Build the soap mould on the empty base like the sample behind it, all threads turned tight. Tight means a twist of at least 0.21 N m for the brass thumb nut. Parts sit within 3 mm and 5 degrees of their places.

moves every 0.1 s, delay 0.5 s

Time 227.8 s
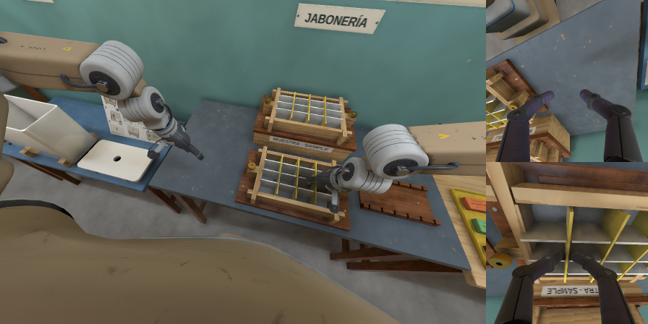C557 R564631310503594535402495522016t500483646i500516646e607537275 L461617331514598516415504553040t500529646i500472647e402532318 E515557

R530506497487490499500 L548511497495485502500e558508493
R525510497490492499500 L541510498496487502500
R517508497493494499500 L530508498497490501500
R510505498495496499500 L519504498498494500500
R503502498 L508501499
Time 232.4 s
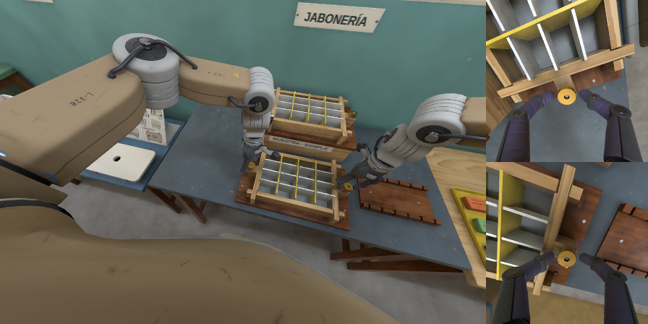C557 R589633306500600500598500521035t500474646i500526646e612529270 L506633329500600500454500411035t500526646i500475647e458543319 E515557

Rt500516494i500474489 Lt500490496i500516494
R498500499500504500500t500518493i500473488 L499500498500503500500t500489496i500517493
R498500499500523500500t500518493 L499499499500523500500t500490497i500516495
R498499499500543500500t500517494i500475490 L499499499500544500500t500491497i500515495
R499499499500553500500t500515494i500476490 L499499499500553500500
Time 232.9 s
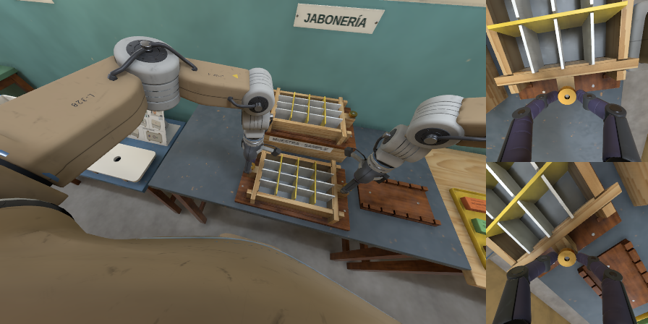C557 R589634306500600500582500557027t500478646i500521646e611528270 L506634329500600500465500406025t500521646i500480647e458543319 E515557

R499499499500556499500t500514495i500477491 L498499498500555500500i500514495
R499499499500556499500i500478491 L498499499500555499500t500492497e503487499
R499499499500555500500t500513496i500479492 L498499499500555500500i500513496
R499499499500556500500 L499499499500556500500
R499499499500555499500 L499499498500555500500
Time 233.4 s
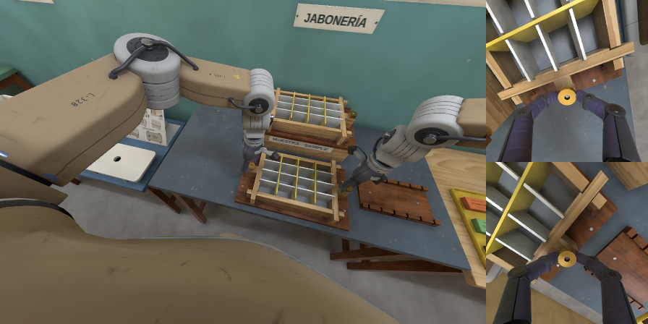C557 R589634306500600500598501518023t500480645i500520646e613531269 L506634329500600500429500430023t500520645i500481646e459541319 E515557

R498499499500556499500t500512496i500481493 L498499499500555500500
R498499499500555500500 L498498499500555500500
R499499499500554500500t500511496i500482494 L498499499500555500500e503496498
R499499499500555500500i500483494e500508500 L498499499500555500500e501500499
R498499499500556499500t500510496 L498498499500555500500e503502498
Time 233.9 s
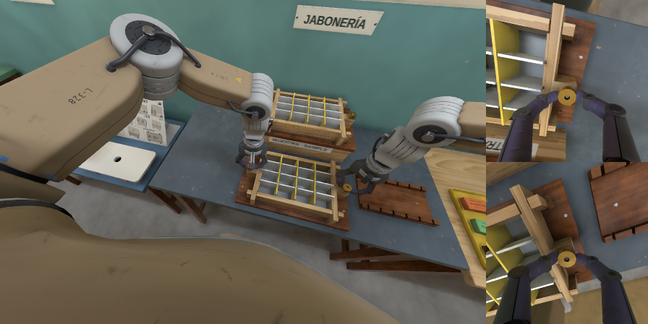C557 R589635307500600500566500424023t500479645i500519646e615537268 L506635329500600500403500524023t500520645i500481646e461535318 E515557

R498499499500556499500 L499498499500556500500e501502500
R499499499500554500500e499503501 L499499499500555500500e500503501
R499498499500556500500 L498499499500556500500
R499498499500555500500e499503501 L498498499501555500500e502500499
R499499499500555500500e498498502 L499498499501555500500e501503500
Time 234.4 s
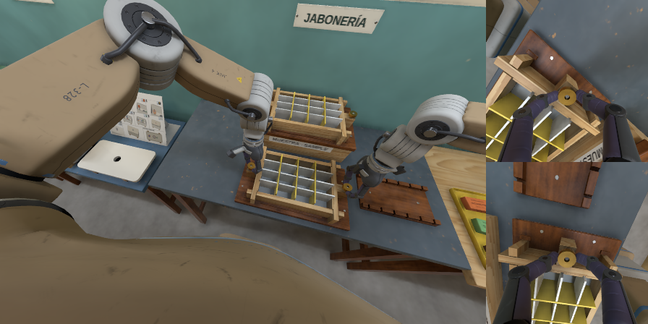C557 R589634306500600500469500405024t500480645i500520646e616540267 L506634329500600500471500596023t500520645i500481646e462531317 E515557

R499498499500555500500 L499499499500555500500e501502500
R499498499500556500500t500511496i500482493e498500500 L499499499500556500500e500500500
R499499499500555500500e498499502 L499498499500555500500e501501500
R499498499500556500500 L499498499500556500500e499502501
R499498499500555500500e498501502 L499499499500554500500e499502501
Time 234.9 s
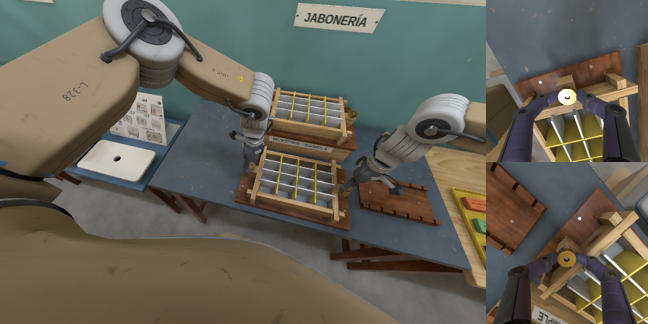C557 R589634306500600500403500477023t500480645i500519646e616541267 L506634329500600500566500575023t500520645i500481646e462532317 E515557

R499498498500555500500 L499498499500555500500e501500500
R499498498500555500500e498499503 L499498499500556500500e502500499
R499498499500555500500e498499502 L499499499500555500500e502501499
R498498499500555500500 L499498499500554499500
R498498499500552500500 L499498499500552500500
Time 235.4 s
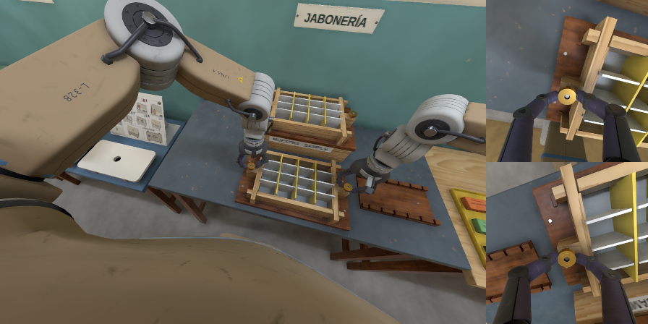C557 R589634306500600500430500572023t500480645i500519646e616541267 L506634329500600500598500482023t500520645i500481646e462532317 E515557

R499498498500532500500 L499499498500533500500
R499498498500512500500 Lt500492498
hold
hold
Rt500509497i500486495 Lt500495498i500509497
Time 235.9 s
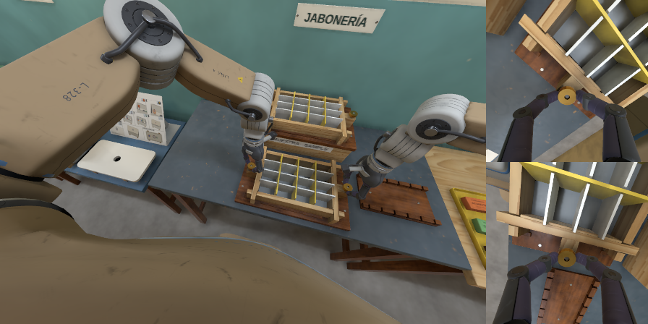C557 R589634306500600500525500597023t500480645i500519646e617543266 L506634329500600500536500407023t500520645i500481646e463529316 E515557

Rt500503499i500495499 L499498499t500498499i500503499
Rt500499500i500501500 Lt500501500i500499500
Rt500497500i500503500 Lt500503500i500497500
Rt500495500i500504500 Lt500505500i500496500
L498499499t500505500i500494500
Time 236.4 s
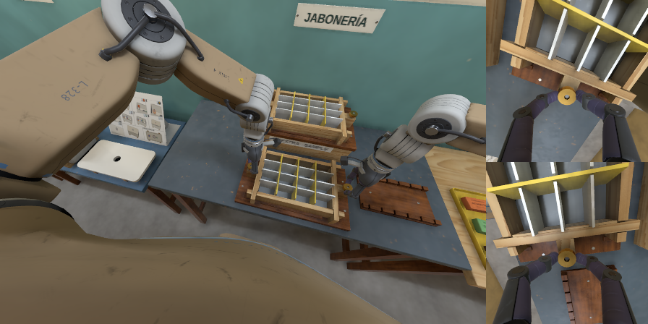C557 R589634306500600500543500590025t500479645i500520646e617544266 L506634328500600500517500401024t500521645i500480647e464529315 E515557

Rt500498500 Li500496500
R498498500i500502500
Rt500499501i500502500
R499498499500495499500 L498498499500496500500
R499498499500488499500 L499498499500488500500
R498498499500472500500e497493503 L499499499500472500500
R498499499500456500500 L498499499500456500500
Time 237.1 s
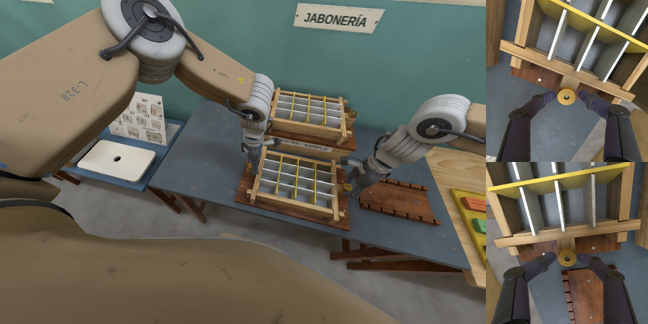C557 R589634306500600500543500590034t500474645i500525646e617544266 L506634329500600500517500402036t500527646i500474647e463529316 E515557

R499498499500448500500 L498499499500449500500
R499498499500447500500 L498499499500448500500
R499498499500446500500e497492504 L499499499500447500500
R499499499500446500500 L499499499500447500500
R499498499500447500500 L498499499501448500500
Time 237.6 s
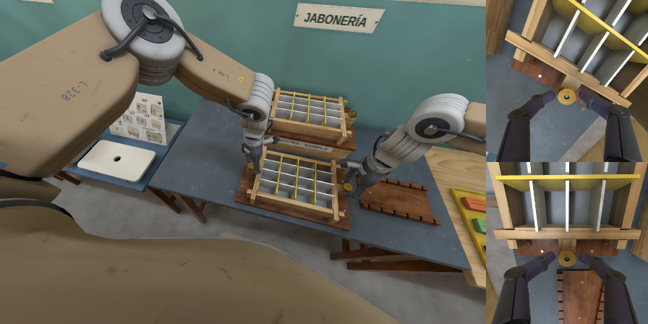C557 R589634306500600500514500599037t500473646i500526647e616541267 L506634329500600500546500411037t500527646i500473647e462531317 E515557

R499498499500447500500e497491503 L498499498500447500500
R499498499500447500500 L499498498500447500500
R499498499500446500500 L499499499500447500500e500507499
R498498499500447500500 L499499499500448500500e503500499
R499498499500446500500 L499499499500447500500
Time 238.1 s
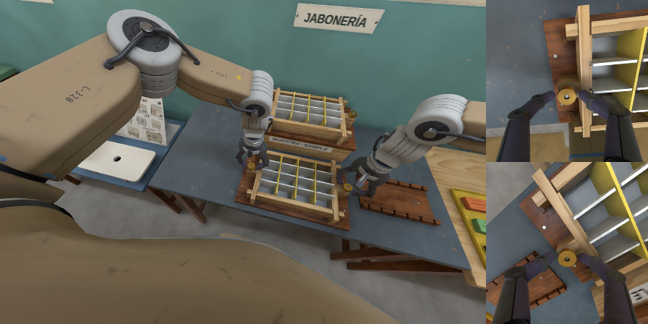C557 R589634306500600500425500566037t500473646i500526647e615538268 L506634329500600500599500488037t500527646i500473647e459538318 E515557

R499499498500446500500 L498498499500448500500e502500500
R499498499500447500500e496498503 L498498499500448500500
R499498499500447499500 L499499499500447500500e503500499
R499499499500447500500e499503501 L499499499500447500500e504500499
R498498499501448500500 L498498499500449500500e502501500
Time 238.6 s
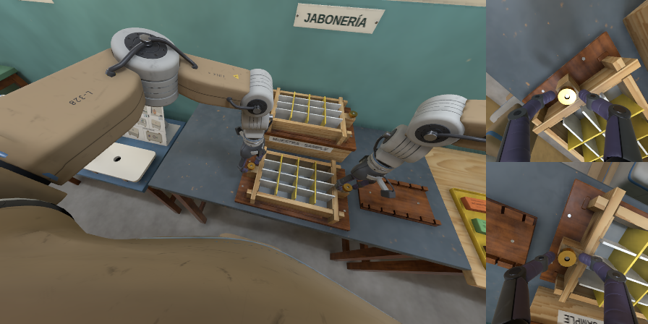C557 R589634306500600500404500473037t500473646i500526647e614533269 L506634329500600500565500576037t500527646i500473647e458541319 E515557

R499499499501447500500e499502501 L498499499500448500500e501500499
R499498499500446500500 L498499499500447500500e502499499
R499498499500447500500e499504501 L499498499500448500500
R498498499500446500500 L499498499500447500500e502502499
R499499499500447500500e499502502 L498499499500447500500e502499500
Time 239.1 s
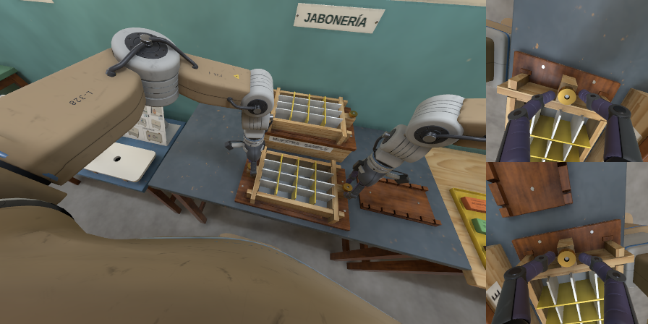C557 R589634306500600500470500405037t500473646i500526647e613531269 L506634329500600500474500596037t500527646i500473647e459541319 E515557

R499498499501447500500 L498499498500447500500e501500499
R499499499501446500500e500503501 L498499499500447500500e501501500
R499498499500447500500 L499499499500448500500e501500498
R499498499500447500500t500505500i500495500e497499503 L499499499500447500500t500496500i500505500e502500500
R498498500500448500500 L499498499501448500500
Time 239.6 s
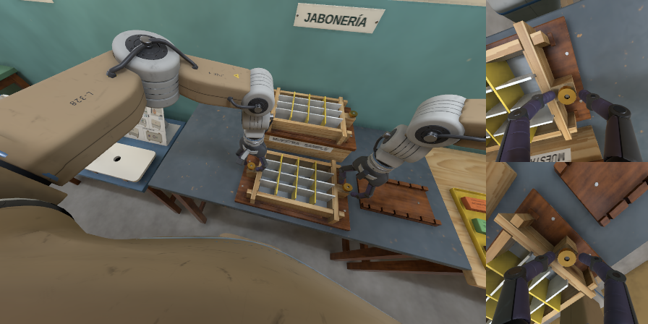C557 R589634306500600500563500423037t500473646i500526647e613531269 L506634329500600500405500532037t500527646i500473647e459541319 E515557

R499499499500451500500t500505500i500495500 L498498499501452500500t500496500i500505500
R499498499500468500500t500503499i500497499 L498499499500469500500i500501500
R499498499500493500500t500509497i500488496 L498499499500493499500t500494499i500510497
R499498499501521500500t500514495i500480493 L499499498500521499500t500498500i500502500
R499498499501543500500t500515495i500479492 L499499498500543500500t500495498i500510497e504490498
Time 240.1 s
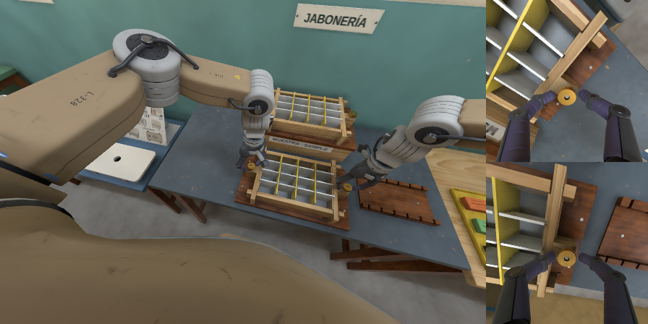C557 R589634306500600500599500510032t500476646i500524647e612530270 L506634329500600500421499439032t500525646i500476647e459542319 E515557

R499498499500553500500t500514495 L499498499500553500500t500489496i500519493
R499498499500555500500i500482493 L498498499500555500500t500486495i500523491
R499498499500555499500t500512496i500484494 L498498499500555500500t500487495i500520492e506487498
R499498499500555499500t500511496i500485495 L498498499500556500500t500488496i500518493
R499498499500555500500t500510496i500486495 L498498499500555500500t500489497i500517494
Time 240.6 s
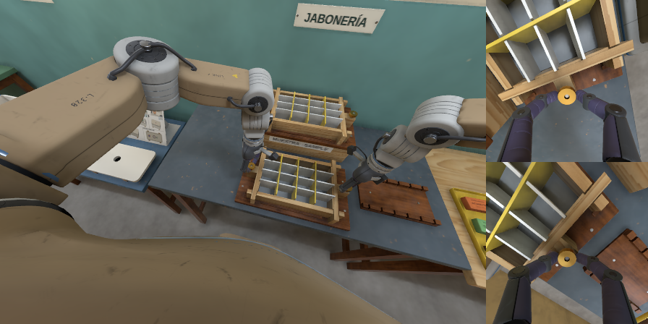C557 R589634306500600500597500526023t500480646i500520646e613531269 L506634328500600500430500428025t500521646i500479646e458542319 E515557

R499498499500556500500t500510497 L498498499500555500500t500490497i500515495
R499498499500555500500t500509497i500487496 L499498499500554500500t500491497i500514495
R498498499500554500500e500507501 L499498499500555500500t500493498i500513496
R498498499500554500500 L499498499500555500500t500494498i500511497e502498499
R499498499500554500500i500488496 L499498499500554500500t500494498i500509497e501503500
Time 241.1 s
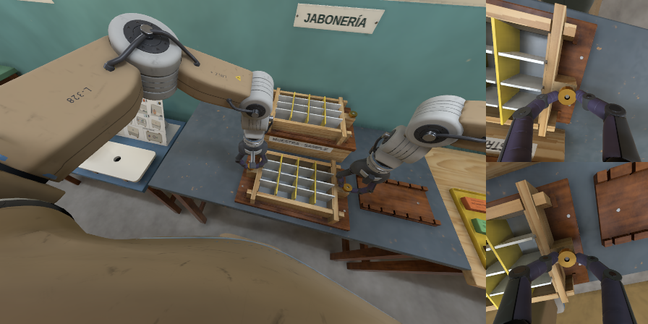C557 R589634306500600500572500431023t500480646i500520646e615536268 L506634328500600500403500523022t500520645i500481646e461535318 E515557

R499498499500556500500t500508497 L499498499500556499500t500495498i500508497e500501500
R498498499500557500500i500489496e499506501 L499499499500556499500t500496499i500507498e502500499
R498498499500556500500t500507498e498500502 L499498499500556500500i500506498e501502500
R498498499500556500500 L499498499500556500500i500507498e501503500
R498498499500554500500e498501502 L499499499500554500500i500507498e501501500
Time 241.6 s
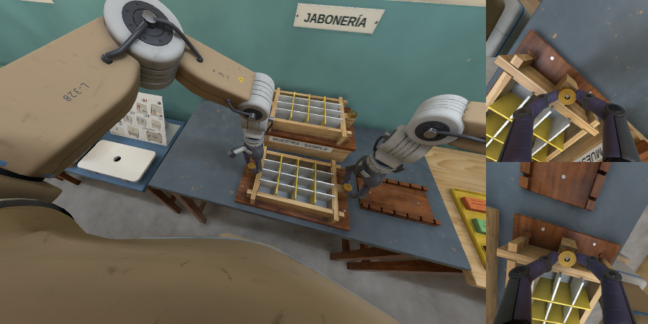C557 R589634306500600500479500402023t500480646i500520646e616540267 L506634329500600500468500595023t500521646i500481647e462532317 E515557

R499498499500556500500e498500502 L499499499500555500500i500506498e501500500
R499498499500555500500 L499498499500555500500e501501500
R499498499500555500500e498499502 L499498499500556500500t500497499e501501500
R499498499500555500500 L499499498500555499500i500506498e500499500
R499498499500555500500e498501502 L498498498500555499500e501500499
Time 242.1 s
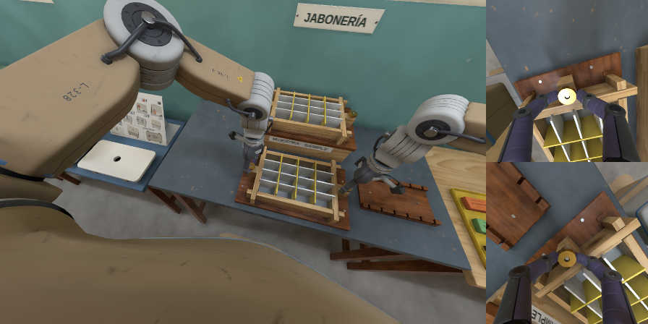C557 R589634306500600500405500469024t500480646i500520646e616541267 L506634329500600500565500576024t500521646i500480647e462532317 E515557

R499498499500556500500i500490497e498501502 L498498499500556500500e502502499
R499498499500556500500e498500501 L499498499500556500500t500496499i500507498e502503499
R499498499500555500500e498497501 L499498499500555500500t500495499i500508498
R499498499500556500500 L499498499500556499500t500495498i500509497e503495498
R499498499500556500500 L498499499500556500500i500508497
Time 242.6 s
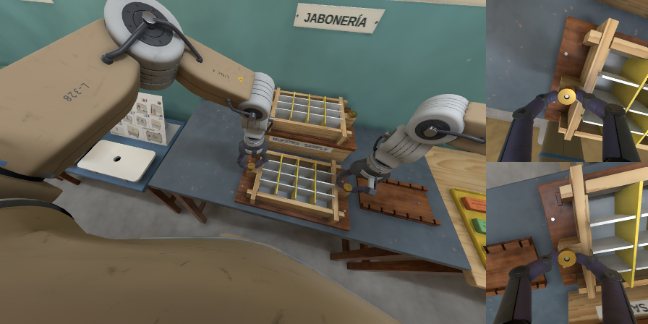C557 R589634306500600500424500565023t500480646i500520646e616542267 L506634328500600500599500484024t500521646i500480647e462531316 E515557

R499498499500552500500 L498499499500552500500t500496499i500507498
R499498499501533500500 L499498499500532500500
Ri500491498 L499498499500511500500t500494498i500510497
R498498499500502499500t500507498i500492498 Li500510497
Lt500495498i500509497
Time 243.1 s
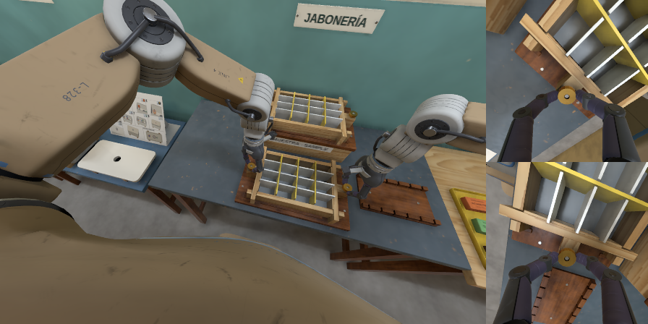C557 R589634306500600500516500599024t500480646i500520646e616543267 L506634329500600500537500407024t500521646i500480647e464529315 E515557

R499498499t500506498i500492497 L498498499t500496499i500508498
Rt500505498i500493498 Li500507498
Rt500504499i500495499 Lt500497499i500506498
Rt500501500i500498500 L499499499t500499499i500502499
R499499499500499500500t500499500i500501500 L499499499500499499500t500501500i500499500
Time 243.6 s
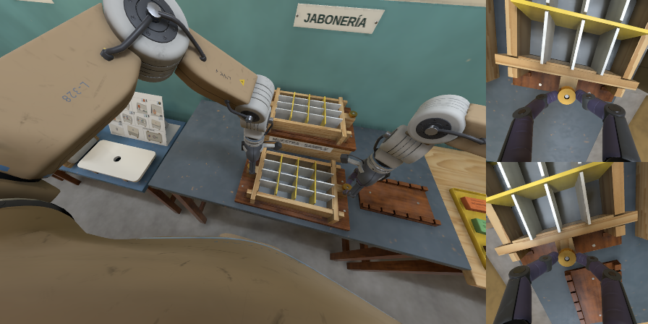C557 R589634306500600500553500585024t500480646i500520646e617544266 L506634329499600500498500400024t500520646i500480647e465528314 E515557

R499499499500495500500t500497500i500503500 L498499499500495499500t500503500i500497500
R498499499500488500500t500495500i500505500 L498499499500488500500t500505500i500495500
R498499499500471500500t500495500i500506500e497493503 L499499499500471500500t500505500i500494500
R499499499500455500500i500504500 L499499499500455500500i500496500
R499498499500448500500 L498499499500449500500
R498498499500447500500 L498499498500448500500
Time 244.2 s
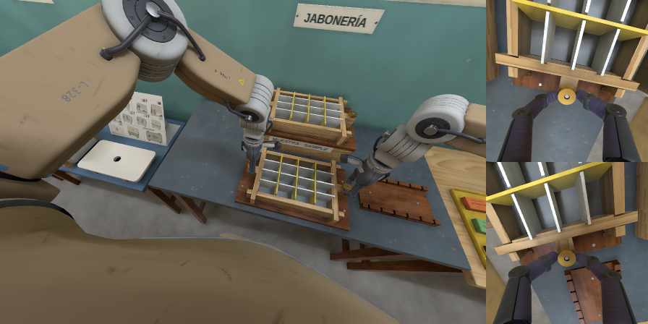C557 R589634306500600500551500586027t500478646i500522647e617544266 L506634329500600500501500400028t500522646i500478647e464528315 E515557

R498498499500446500500 L498499499500446500500
R499498499500445500500e496490504 L499499499500445500500
R499498498500445500500 L499499499500446500500
R499498499500445500500 L498499499500446501500
R499498499500445500500 L498499498500445501500
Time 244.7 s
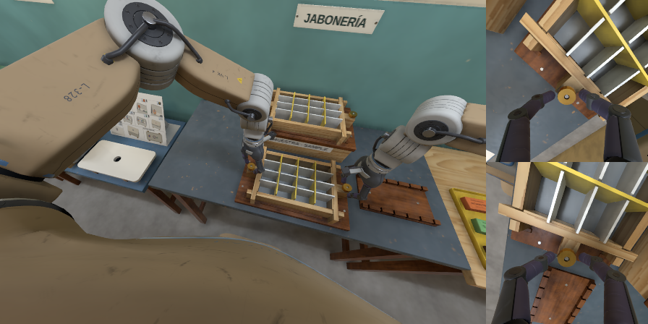C557 R589635306500600500475500597038t500473646i500527647e616541267 L506634329500600500571500429038t500527646i500473647e461533317 E515557

R499498499500445500500 L499499498501446500500
R498498499500446500500e494491505 L499498499501447500500e499508500
R498499499500446500500 L498499499500446500500e502503500
R499498499500445499500 L498499499500445500500e502501499
R499498499500446500500e497497502 L499498499500447500500e504499499
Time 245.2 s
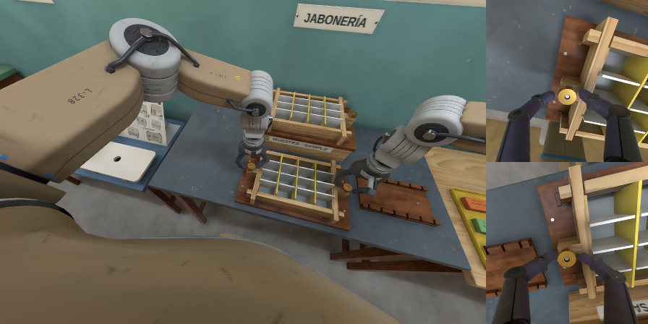C557 R589634306500600500404500529038t500473646i500527647e615536268 L506634329500600499597500523038t500527646i500473647e459540318 E515557

R499498499500446500500 L499498499500446500500e503500499
R500499498500445500500e500503500 L499499499500445500500e501501498
R499498499501446500500 L498499499500446500500e502503500
R499499499501446500500e500503501 L498499499500446500500e501501500
R498498499500447500500 L498498499500447500500e502497499
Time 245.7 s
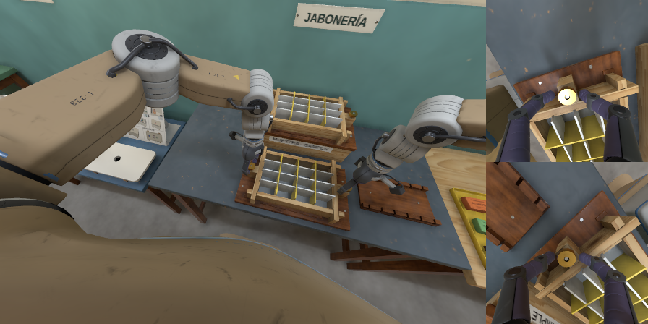C557 R589634307500600500424500435038t500473646i500527647e613532269 L506634329500600500534500594038t500527646i500473647e459541319 E515557

R499498499500445500500e499502501 L498498499500446500500
R499498499500445500500 L499498499500446500500e501503499
R499499499500446500500e499503502 L499499499500446500500e502500499
R498498500501446500500 L499499499501445500500e502498498
R499499499501447500500e499503501 L498499499500447500500e502501500
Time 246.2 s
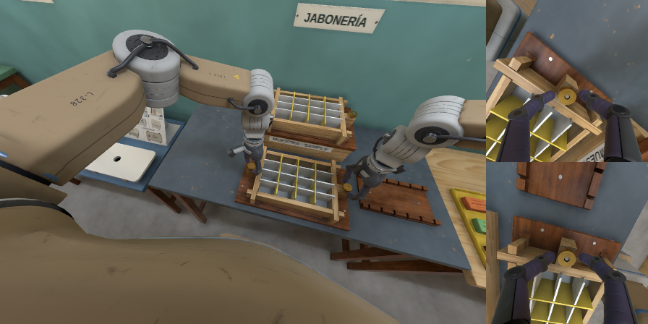C557 R589634306500600500515500401038t500473646i500527647e613531269 L506634329500600500438500578038t500527646i500473647e459541319 E515557

R499498499500446500500 L498499499500447499500e500501501
R499498499500446500500t500506500i500495500e496499503 L498499499500446499500t500495500i500506500e499502501
R498498499500445500500 L499499499500445500500e503501499
R499498499500449500500t500506500i500495500 L499498498500449500500t500495500i500506500
R499498499500469500500t500503499i500496499 L499498498500470500500i500505499
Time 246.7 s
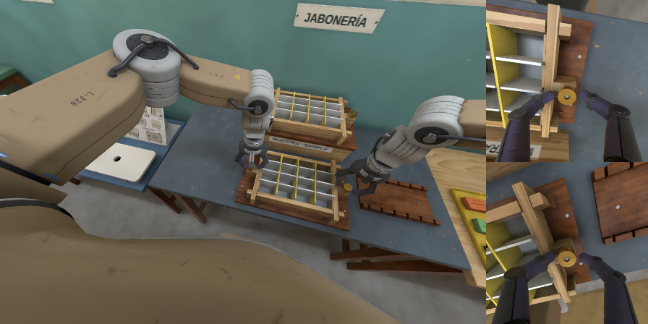C557 R589634306500600500592500461038t500473646i500527647e613532269 L506634329500600500401500489038t500527646i500473647e459541319 E515557

R499499499500493500500t500508497i500488496 L498499499500493500500t500491497i500514495
R499498499501521500500t500513495i500482493 L498499499500521500500t500488496i500519493
R499498499501543500500i500482494 L498499499500543500500i500516494e504490498
R499498499500553500500t500513495 L498498499500553500500t500490497i500515495
R499498499500555500500t500512496 L498498499500555500500t500491497i500514495
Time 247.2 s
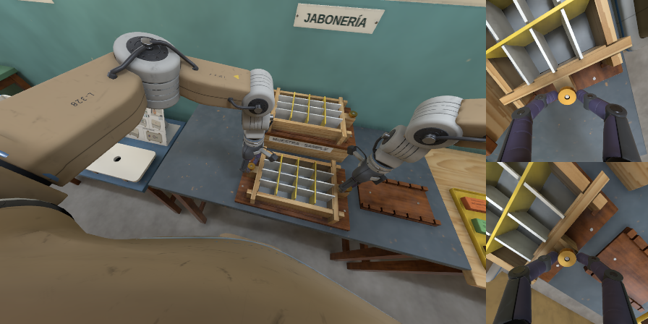C557 R589634306500600500589500546028t500478646i500522647e611529270 L506634328500600500444500417026t500522646i500479647e458543319 E515557

R499498499500555499500i500485495 L498498499500555500500t500492498i500513496
R499498499500556499500t500511496i500486495 L499498499500555499500t500493498i500512496
R499498499500555500500 L499498499500555499500
R499498499500555500500t500510497i500487496 L499499499500555500500t500494498i500510497
R499498499500554500500 L499498499500554500500i500509497
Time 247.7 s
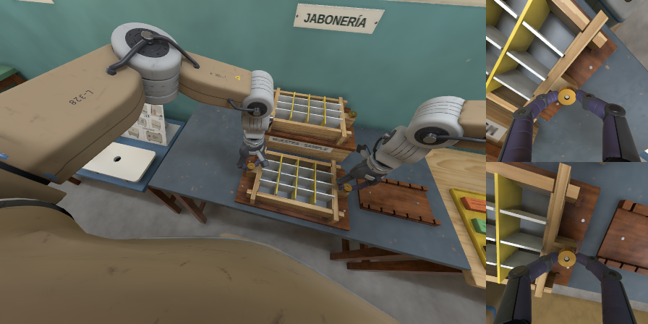C557 R589634306499600500597501476023t500480646i500519646e614533269 L506634329500600500403499474023t500520645i500481646e460538318 E515557

R499498499500556500500i500488496e500506500 L499498499500556500500t500495498i500508497e504495498
R499498499500555500500t500509497 L499499499500555500500i500508498e501500500
R499498499500555500500t500508497i500489496 L498498499500555500500
R499498499500555500500i500490497 L499498499500555500500t500494498i500509497e501500500
R498498499500555500500t500507498 L499498499500555500500t500493498i500510497e501503500
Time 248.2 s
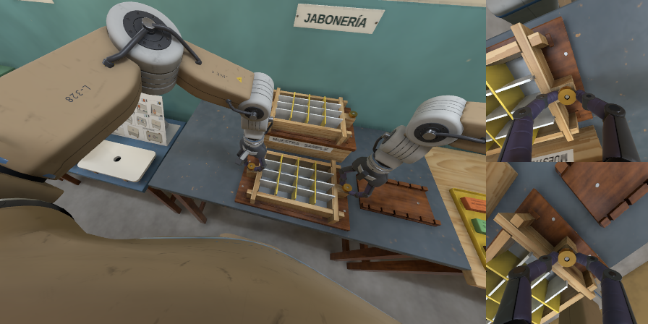C557 R589634306500600500529500404023t500480646i500520646e616538267 L506634329500600500428500570023t500520646i500481646e462533317 E515557

R498498499500555500500e497502502 L499498499500555499500t500494498e499503500
R498498499500555500500 L499499499500555499500i500509497e500500500
R498498499500554500500e497499503 L499499499500554500500e501500500
R499498499500556500500i500491497e497498503 L499498499501556500500e502502499
R499498499500556500500t500506498i500492497 L499498499500556500500e501502500
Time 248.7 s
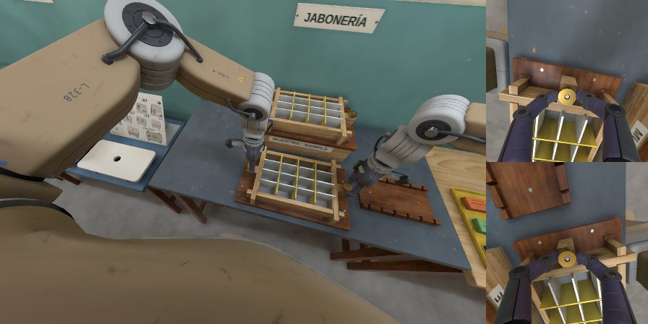C557 R589634306500600500433500426024t500480646i500520646e617542266 L506634329499600500522501597023t500520646i500480646e462532317 E515557

R499498499500555500500i500493498e498499503 L498498498500555500500e502501499
R499498499500556500500t500505498 L498498498500556500500e502499499
R498498499500555500500e498500502 L498498499500555500500e501501500
R498498498500554500500t500506498i500492497e498501501 L499498499500554500500e500503500
R498498499500556500500t500507498i500491497e499501501 L499498499500556499500e499501501
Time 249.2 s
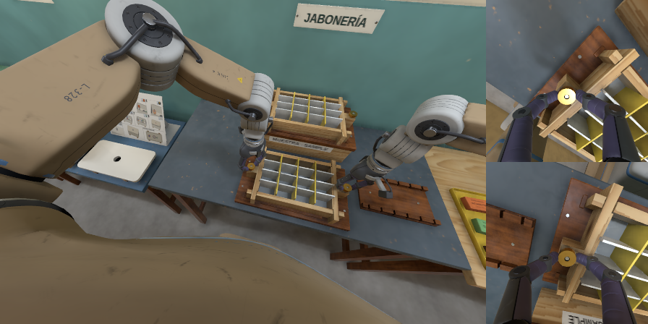C557 R589634306500600500402500519024t500480646i500520646e617542267 L506634329500600500595500532023t500520645i500480647e462532317 E515557

R499498499500555500500t500508498i500490497e498500502 L498498499500555499500e501501499
R499498499500554500500i500490497 L498498499500554500500
R499498499500556500500e499505501 L499498499500556500500
R499498499500552500500t500507498i500491497 L499498499500552500500
R499498499501532500500t500506498i500492498 L498498499500532500500
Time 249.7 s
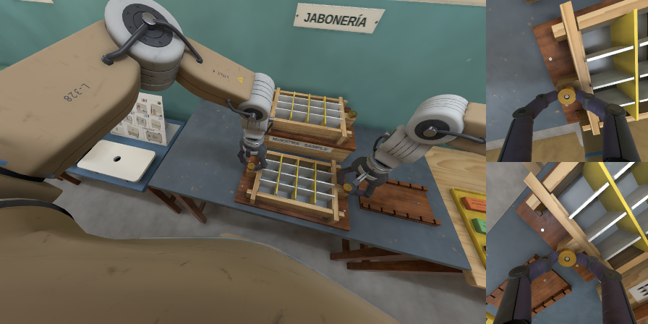C557 R589634306500600500466500594024t500480646i500520646e616541267 L506634329500600500575500434023t500520645i500480647e462532317 E515557

R499498499501511499500i500493498 L498498499500511500500
R499498499500502499500t500505498
Ri500494498
R499498499500500500500
hold
